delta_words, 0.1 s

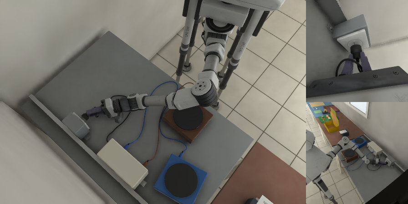R -312 1190 455, -97 12 -23, -14 -99 7, 22. Base. Camera 1247, -1 92 40, 100 1 0

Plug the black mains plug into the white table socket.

R left 5 near 6 tipaway 0 close 21 B500500500
